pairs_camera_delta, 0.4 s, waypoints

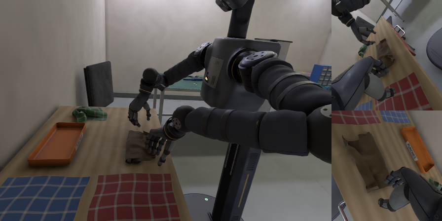R -110 52 965, 15 83 54, -75 45 -48, 44, tips 15 17 125, 21 76 126, 4 76 125, -12 77 121, -27 79 109. L -25 160 687, -34 89 29, 23 38 -89, 44, tips 15 -17 124, 21 -76 125, 4 -76 125, -13 -76 122, -28 -79 109. Base. Camera 1279, 9 -93 -36

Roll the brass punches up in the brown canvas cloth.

R: position x=+15 y=+36 z=-35 rotation rx=+0.8 ry=+23.1 rz=+2.8 grip=+1 thumb thumb_x=+0 thumb_y=+0 thumb_z=+0 index index_x=+0 index_y=+0 index_z=+0 middle middle_x=+0 middle_y=+0 middle_z=+0 little little_x=+0 little_y=+0 little_z=+0 | L: position x=+0 y=+0 z=+0 grip=-1 thumb thumb_x=+0 thumb_y=+0 thumb_z=+0 index index_x=+0 index_y=+0 index_z=+0 middle middle_x=+0 middle_y=+0 middle_z=+0 ring ring_x=+0 ring_y=+0 ring_z=+0 little little_x=+0 little_y=+1 little_z=+0 | base forward=+0 left=+0 turn_left=+0.0
